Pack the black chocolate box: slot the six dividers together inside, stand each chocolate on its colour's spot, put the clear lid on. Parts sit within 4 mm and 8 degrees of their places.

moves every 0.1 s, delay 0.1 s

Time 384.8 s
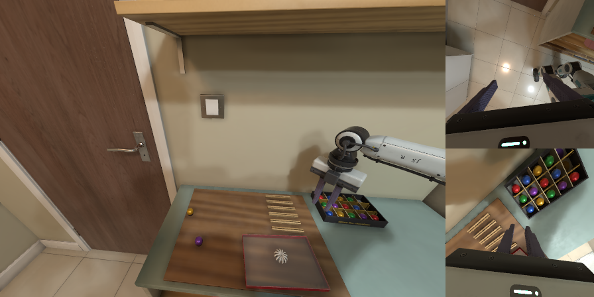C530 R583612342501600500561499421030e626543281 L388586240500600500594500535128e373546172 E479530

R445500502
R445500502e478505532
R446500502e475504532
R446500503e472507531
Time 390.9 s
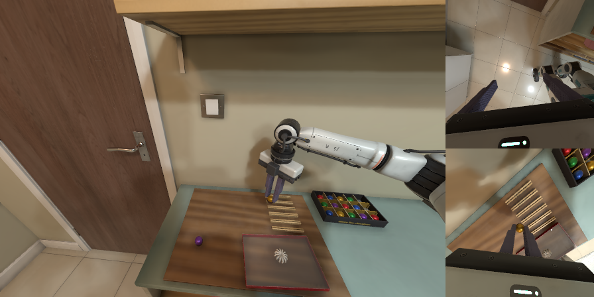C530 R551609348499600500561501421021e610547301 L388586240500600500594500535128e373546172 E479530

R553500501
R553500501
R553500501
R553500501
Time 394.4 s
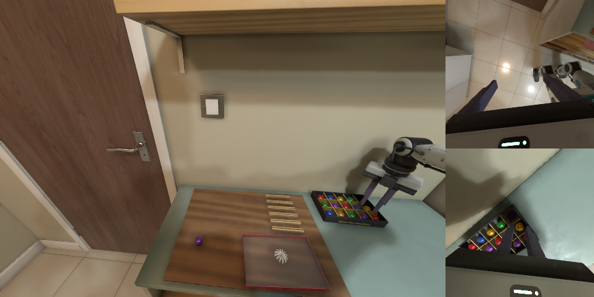C530 R645623348500600500561500421030e628543276 L388586240500600500594500535128e373545172 E479530

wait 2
R500492501
R498483500
R487475497500499499500
R474473495501498499500
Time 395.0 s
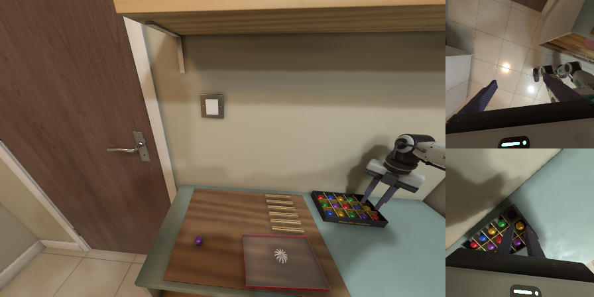C530 R644618348500600500561500421030e629542274 L388586240500600500594500535128e373545172 E479530

R461482493501498499500
R453494491501498498500
R449500491501498499500
R448501491501498499500
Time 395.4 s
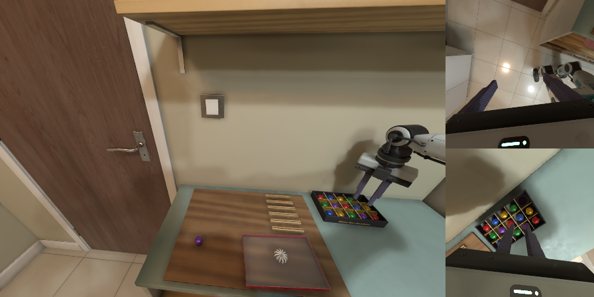C530 R626611345503600502564500423030e631539269 L388586240500600500594500535128e373545172 E479530

R448501490501498499500
R448501490501498499500
R449500491501497499500
R448500491501497500500
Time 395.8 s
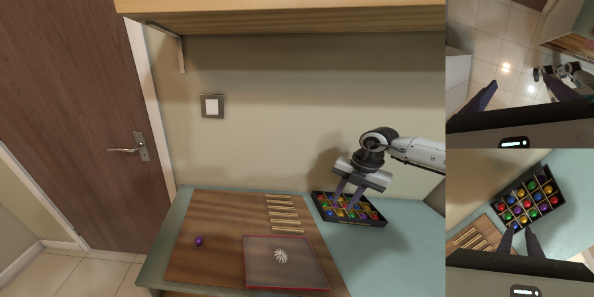C530 R603612341506600504566500425030e630539271 L388586240500600500594500535128e373545172 E479530

R448500491501498500500
R449500491501498499500
R449501491501498499500
R449501491501497499500
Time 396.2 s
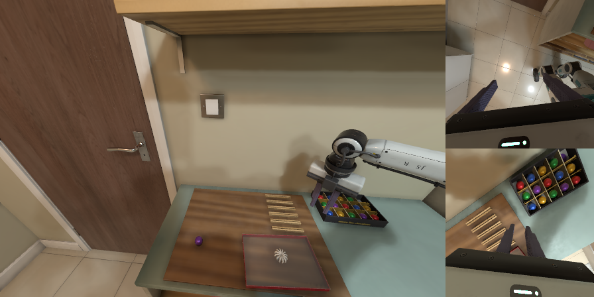C530 R580612338508599507569500427030e626544280 L388586240500600500594500535128e373545172 E479530

R449500491501497499500e481512531
R448499491501498499500e476511534
R448499491502498499500e471512535
R449500490502497499500e467514534
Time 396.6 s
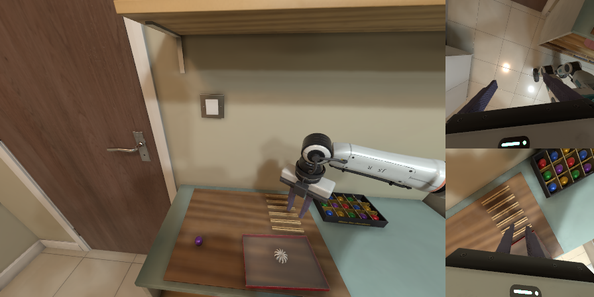C530 R557611334510599509571500430030e616549295 L388586240500600500594500535128e373545172 E479530

R449501490501497499500e463511534
R449501491501498499500e458511533
R449500492502498499500e453508531
R448500491502498499500e453501528
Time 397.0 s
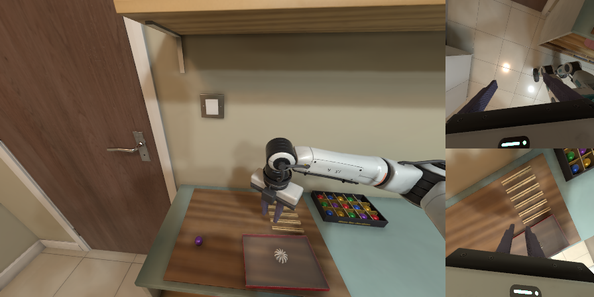C530 R535611330511599512574500433030e598554310 L388585240500600500594500535128e373545172 E479530

R448499490501497499500e452492525
R449500490501497499500e449488521
R449500491502498499500e448482518
R448500491502498499500e446486513
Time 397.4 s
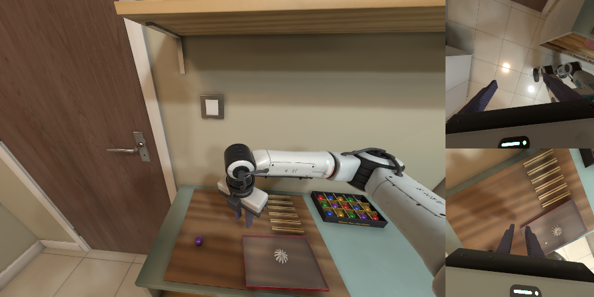C530 R512612326514598515576499435030e574549320 L388586240500600500594500535128e373546172 E479530

R448499491502497499500e446485508
R449501491e448489503
R453506492501498500500e453497499
R460512493501497500500e460504496
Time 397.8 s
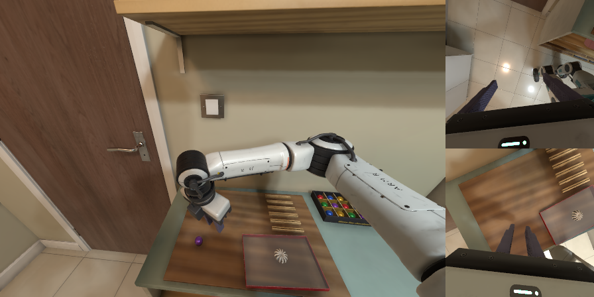C530 R489612322515597518578499438030e551545322 L388586240500600500594500535128e373546172 E479530

R476516496501498500500
R492516498
R500511500
hold
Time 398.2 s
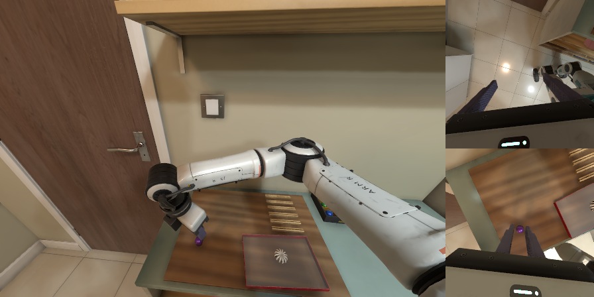C530 R480619321516597519579499439030e544548321 L388586240500600500594500535128e373546172 E479530

R500500500
hold
R500501500
R501505499
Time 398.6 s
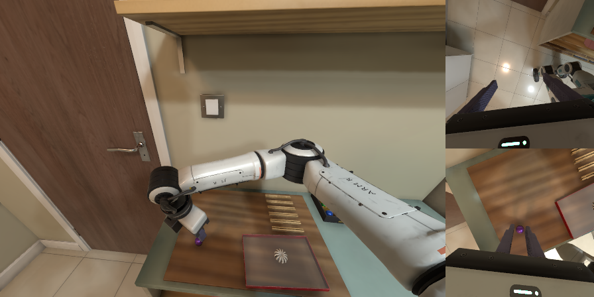C530 R480619321515597519580500439030e544548321 L388586240500600500594500535128e373545172 E479530

R502510498
R501512499
R501512499
R500508500
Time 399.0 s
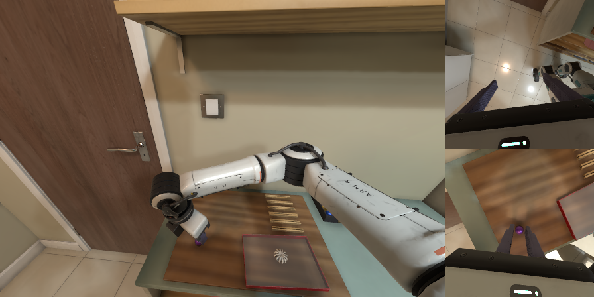C530 R481624320515597519580499439030e544551321 L388586240500600500594500535128e373545172 E479530

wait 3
R500500500500500500497
R500500500500500500496
hold
hold
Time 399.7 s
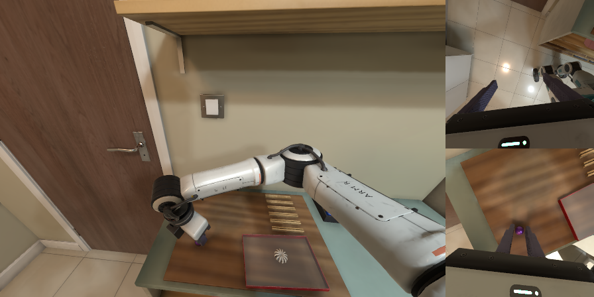C530 R481625320515597519580500439026e544551321 L388586240500600500594500535128e373545172 E479530

R500500500500500500497
hold
R500500500500500500497
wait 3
R500495500
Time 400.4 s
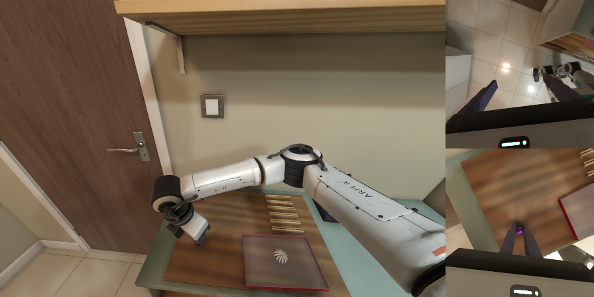C530 R481625320515597519580500439021e544551321 L388586240500600500594500535128e373545172 E479530

R500487500
R503475501
R509462502
R522464505
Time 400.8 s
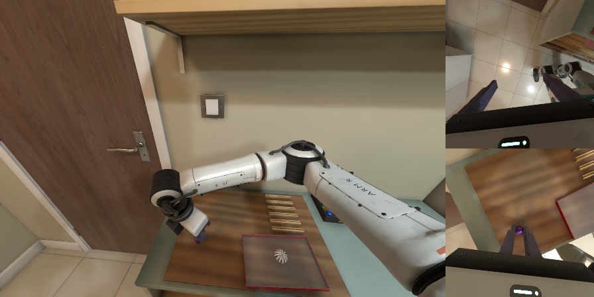C530 R482617321515597519580500440021e547545321 L388586240500600500594500535128e373545172 E479530

R539480509
R550494513
R554499514
R554500513
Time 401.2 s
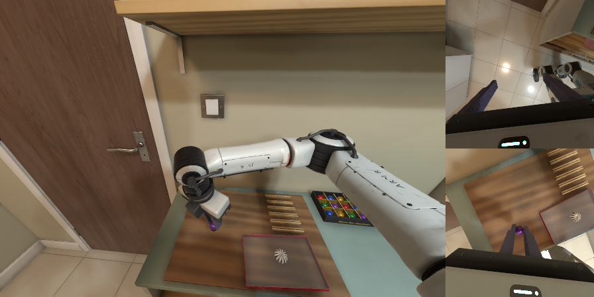C530 R500609325514597519580500440021e567543322 L388586240500600500594500535128e373546172 E479530

R553500513
R553501513
R553501513
R553500513
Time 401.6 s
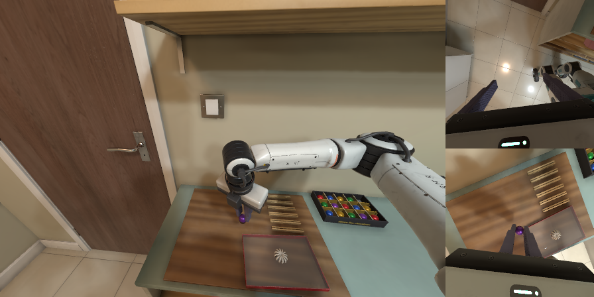C530 R523609330514597519580500440021e592543314 L388586240500600500594500535128e373546172 E479530

R553499513
R553500513
R553500513
R553500513
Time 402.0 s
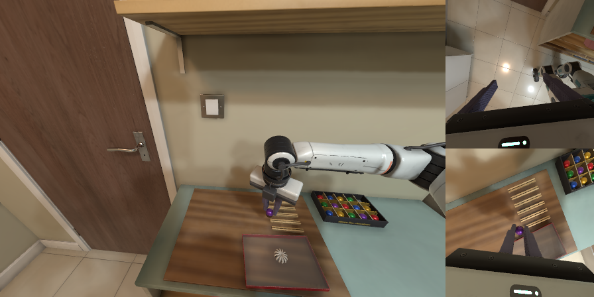C530 R547609336515597519580500440021e611543300 L388586240500600500594500535128e373546172 E479530

R553500513
R553500513
R553500513
R553500514
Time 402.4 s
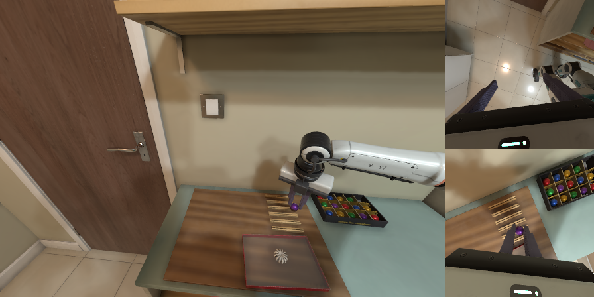C530 R571609341515597519580500439021e624542284 L388586240500600500594500535128e373546172 E479530

R553500514
R553500513
R553500513
R553500513501500500500
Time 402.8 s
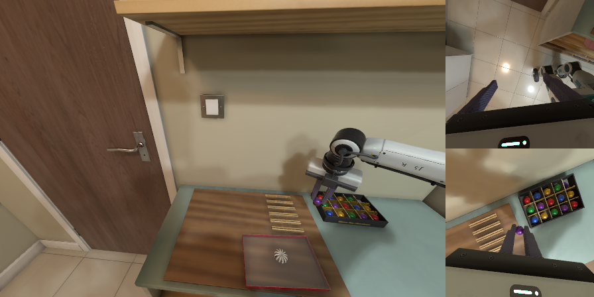C530 R594609347515597519580500439021e629542273 L388586240500600500594500535128e373546172 E479530

R553500513
R553499513e505502490
R553499513e503503495
R553500513e502501498
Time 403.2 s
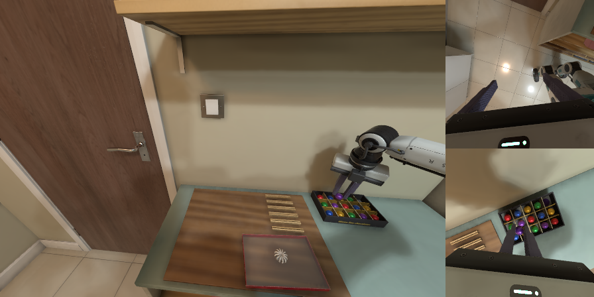C530 R618608353514597519580500439021e631541268 L388585240500600500594500535128e373545172 E479530

R553500513e499499503
R550504513e498500507
R545511512e497501510
R533517508
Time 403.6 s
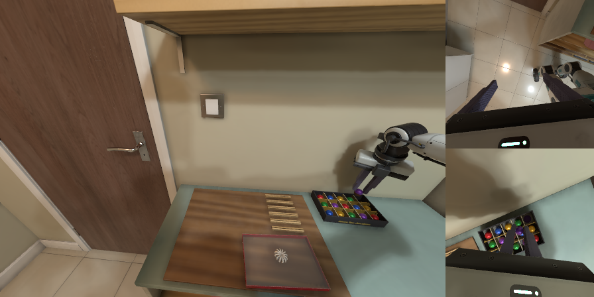C530 R641610358514597519580501439021e630542271 L388585240500600500594500535128e373545172 E479530

R515519504
R503515502
R499507501
hold
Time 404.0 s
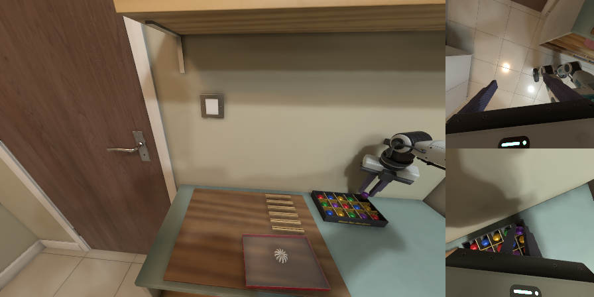C530 R648616360514597519580500439021e630542272 L388585240500600500594500535128e373545172 E479530

hold
hold
R500505500
R500510501
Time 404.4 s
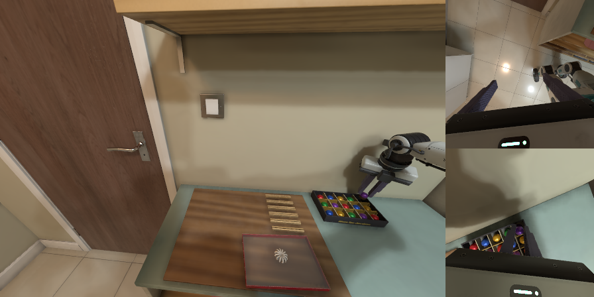C530 R647617360515597520580500439021e630542272 L388585240500600500594500535128e373545172 E479530

R499513501
R499511500
R500506500
hold
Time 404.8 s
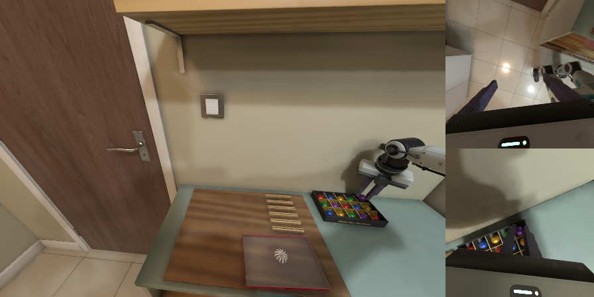C530 R647622360515597519580500439021e629542273 L388585240500600500594500535128e373545172 E479530

hold
R500500500
R500500500500500500509
hold
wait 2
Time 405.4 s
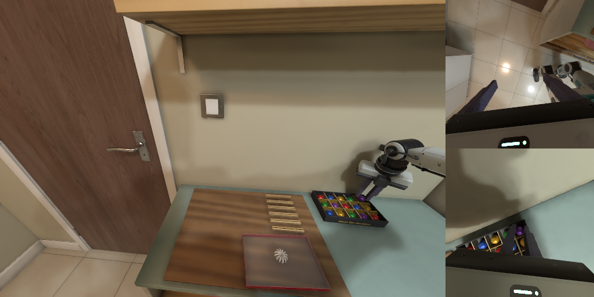C530 R647622360515597519580500439031e629542273 L388585240500600500594500535128e373545172 E479530

hold
hold
R500492500500500500518
R498482499500501500500
R488475493499504500500
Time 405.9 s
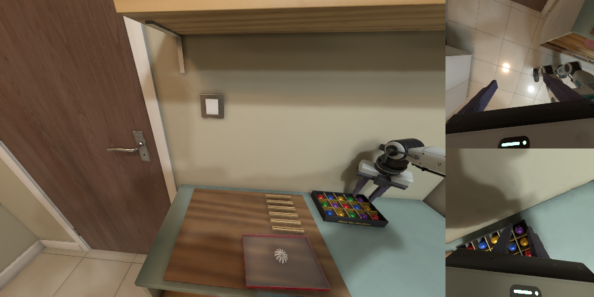C530 R647619360515597519579500439048e630542272 L388585240500600500594500535128e373545172 E479530

R475473486498507501500
R462482480498510502500
R455494475498512502500
R451501473497513503500e503503492 Le501500500
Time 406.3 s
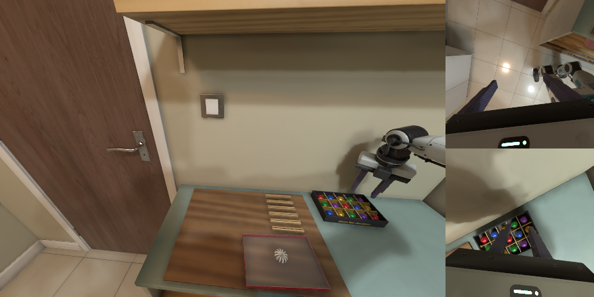C530 R634610353515598516571500430048e632541267 L388585240500600500594500535128e373545172 E479530

R450501473497513503500
R451501474497513503500
R451501473497513504500
R449501473497514504500
